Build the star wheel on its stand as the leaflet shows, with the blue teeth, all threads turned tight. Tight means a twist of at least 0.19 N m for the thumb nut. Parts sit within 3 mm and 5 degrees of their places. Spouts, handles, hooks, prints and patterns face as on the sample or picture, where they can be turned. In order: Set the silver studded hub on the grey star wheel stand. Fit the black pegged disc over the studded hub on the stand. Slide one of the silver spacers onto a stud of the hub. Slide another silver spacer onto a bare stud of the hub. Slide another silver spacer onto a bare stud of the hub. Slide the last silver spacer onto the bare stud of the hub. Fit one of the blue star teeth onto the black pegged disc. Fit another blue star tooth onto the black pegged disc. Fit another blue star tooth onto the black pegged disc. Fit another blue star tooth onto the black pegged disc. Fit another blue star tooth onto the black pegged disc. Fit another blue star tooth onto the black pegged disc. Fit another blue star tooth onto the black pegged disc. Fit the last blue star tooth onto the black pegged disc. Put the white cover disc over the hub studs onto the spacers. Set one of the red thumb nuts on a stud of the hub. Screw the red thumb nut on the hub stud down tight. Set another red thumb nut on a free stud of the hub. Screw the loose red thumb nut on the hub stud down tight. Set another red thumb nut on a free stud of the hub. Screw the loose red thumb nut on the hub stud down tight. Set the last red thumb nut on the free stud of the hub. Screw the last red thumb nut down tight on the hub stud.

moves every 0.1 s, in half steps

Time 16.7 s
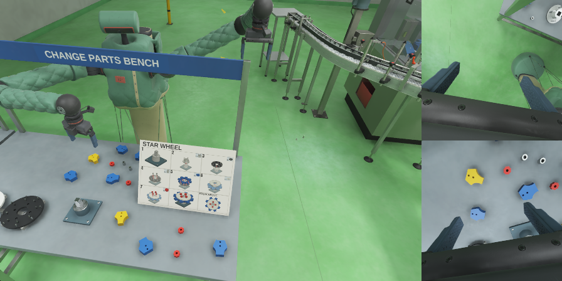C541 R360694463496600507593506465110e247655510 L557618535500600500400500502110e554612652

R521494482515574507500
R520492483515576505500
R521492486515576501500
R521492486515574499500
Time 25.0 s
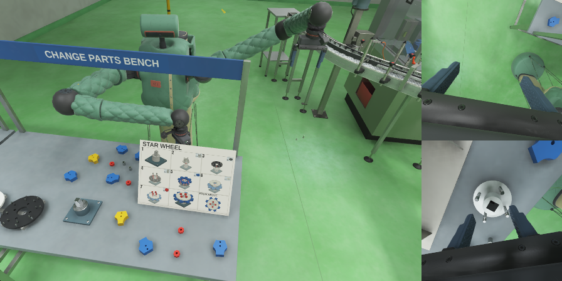C541 R470723480500600500441500581062e345651486 L612618517500600500400500506110e613611634

R497516503500496500500
R495534503500492500500
R495546503
R497548503
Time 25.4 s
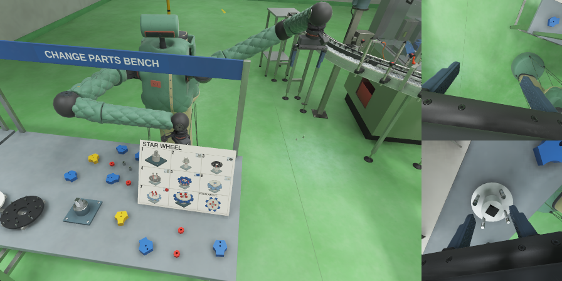C541 R469729480499600500439499579062e344655486 L612618517500600500400500506110e612611634

R499544504
R497532501
R497516501
hold
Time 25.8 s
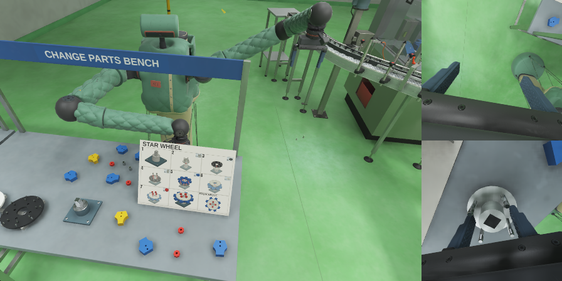C541 R469737480499600500439499579062e345659485 L612618517500600500400500506110e613611634

hold
hold
R499496502501498498460
R499498502501498498460
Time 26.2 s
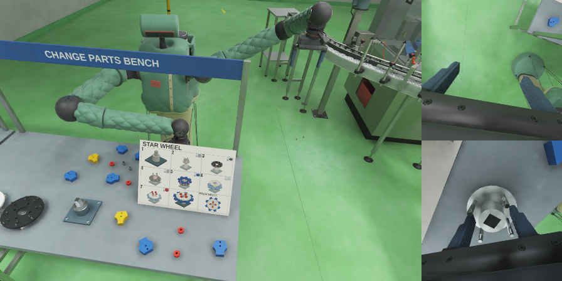C541 R469737481500600500438500579062e345659485 L612618517500600500400500506110e612611634

R497498501500500500460
R497496501500500500460
R499496502498500499460
R499496502498500499490
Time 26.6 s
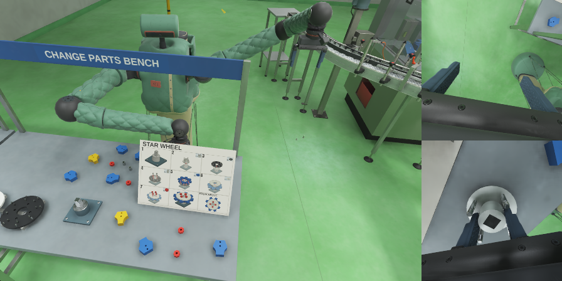C541 R469737481500600500438500578043e345659485 L612618517500600500400500506110e613611634

R499490504500500500490
R497476501500500500490
R479462501
R442454502
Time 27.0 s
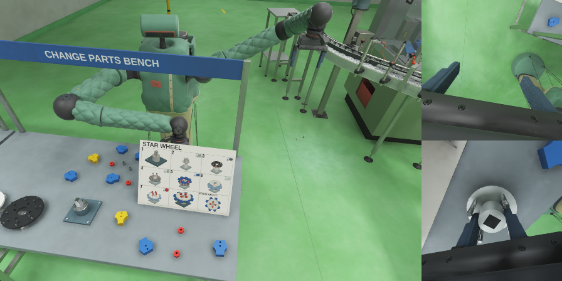C541 R466733481500600500438500578043e343657486 L612618516500600500400500506110e612611634

R411456502
R392464501
R389474499e405488534
R389478499e405492538
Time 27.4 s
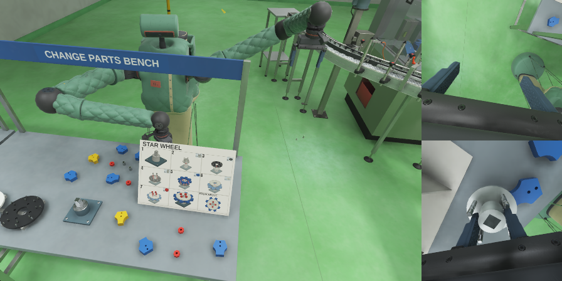C541 R444726480500600500438500578043e322654492 L611618517500600500400500506110e612611634

R387478499e403494544
R386480496e406496549
R387480490e409496552
R385478483500498500500e410500557
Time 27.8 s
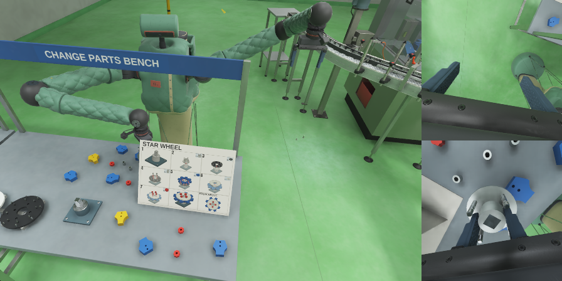C541 R420723479500600500438500578043e300652504 L612618517500600500400500506110e613612634

R391478473e419500555
R394478465e430500553
R401476455e443502546
R405474442e453500541
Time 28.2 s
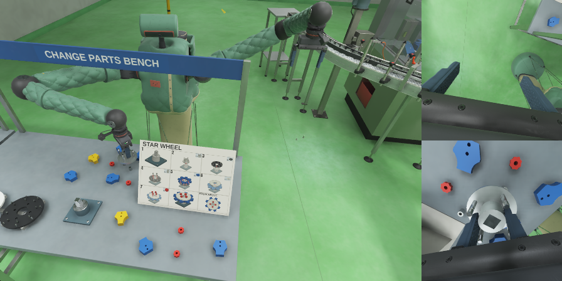C541 R398719470500600500437500578043e283652516 L611618517500600500400500506110e613612634

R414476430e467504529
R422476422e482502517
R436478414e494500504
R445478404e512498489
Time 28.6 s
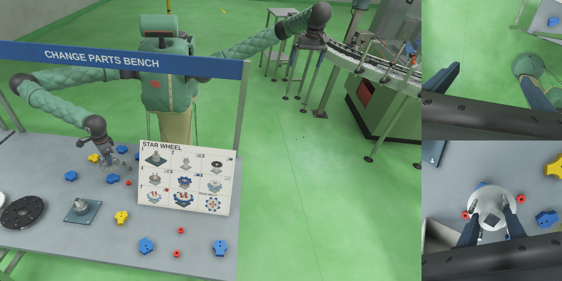C541 R383715452500600500437500578043e277652522 L611618517500600500400500506110e613612634

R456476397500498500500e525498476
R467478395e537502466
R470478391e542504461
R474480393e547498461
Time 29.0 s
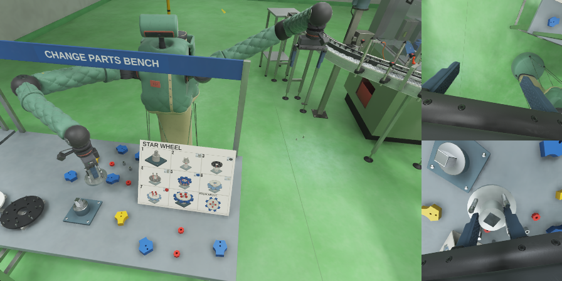C541 R376711429501600501436499577043e282651517 L612618516500600500400500506110e613612634

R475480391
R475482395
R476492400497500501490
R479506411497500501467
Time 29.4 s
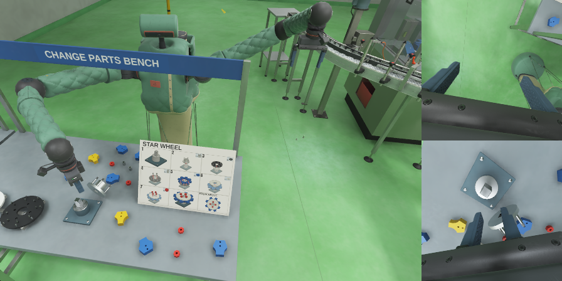C541 R371709410500600501437500577033e292651509 L612618517500600500400500506110e613612634

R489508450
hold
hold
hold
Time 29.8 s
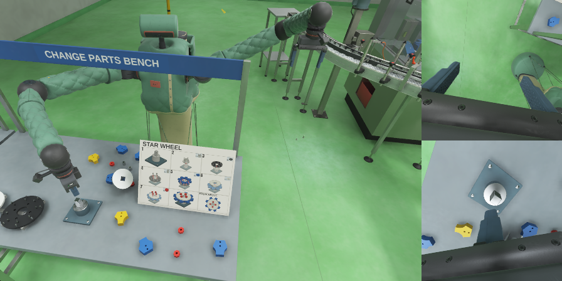C541 R369710403500600500436500577000e295652507 L611618517500600500400500506110e613612634

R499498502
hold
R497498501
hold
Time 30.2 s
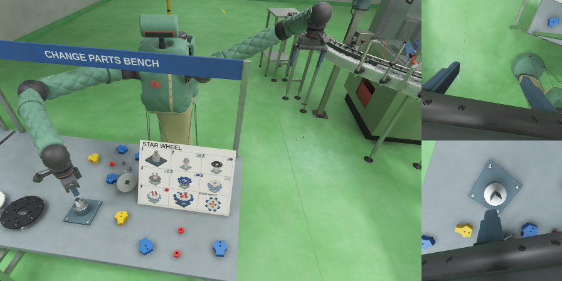C541 R369710403500600500436500577000e296652507 L612618517500600500400500506110e613612634

hold
hold
hold
R507498517497490503540
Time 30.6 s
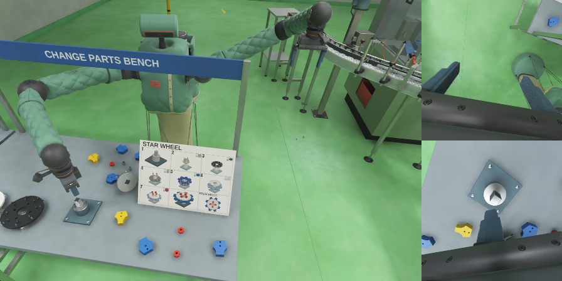C541 R369710403500600500436500577000e295652507 L612618517500600500400500506110e613612634

R515498532491480510540
R520498547485466514540
R524496554480456517540
R527498553475450517540
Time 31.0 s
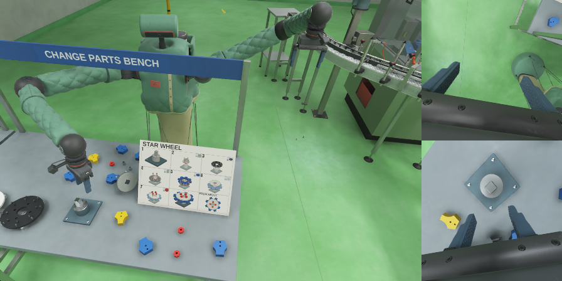C541 R375710413491599486418500557069e291650510 L612618517500600500400500506110e613612634

R526498549474448517500
R527498545472448514500
R526496544472448510500e474496523
R526496542471450505500e468502527
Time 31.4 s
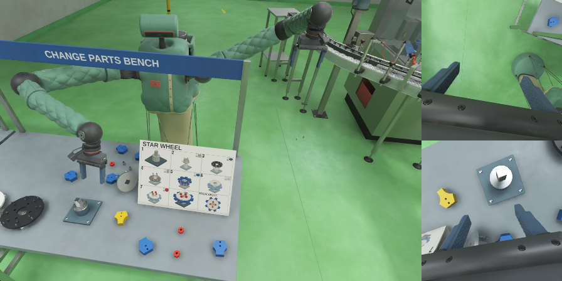C541 R380710422491592463403500522080e284648516 L612618517500600500400500506110e613612634

R526496542470450503500e462510532
R530496544468448500500e462520532
R531496542469448498500e459524535
R532498544470448496500e461528536
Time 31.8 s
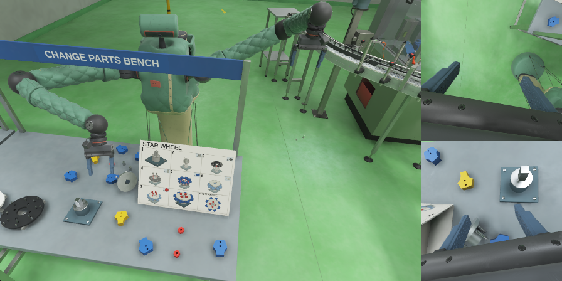C541 R387709431509581442401500484080e275650525 L611618517500600500400500506110e613612634

R533500547471450493500e455534542
R535502547470450488500e457540543
R536508550471448486500e461544542
R536520552473448485500e464550541
